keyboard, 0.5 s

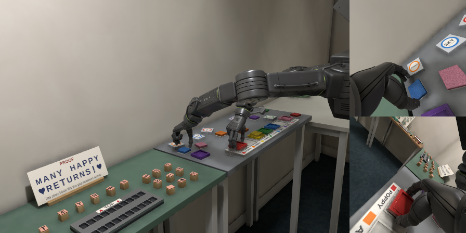R 243 521 1290, 0 100 0, -66 0 -75, 53, tips 12 6 104, 19 72 106, 6 72 105, -9 36 47, -18 35 43. L 15 513 1297, 0 100 0, 78 0 -63, 52, tips 13 -7 104, 20 -71 105, 5 -71 105, -9 -34 56, -18 -33 50. Base. Camera 555, -1 29 96, 100 5 0

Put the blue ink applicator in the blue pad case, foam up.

R> d1 f6 s1 e1 x15 L> d1 f22 w2 x8 thumb 0 -5 0 index 1 5 0 middle -1 5 0
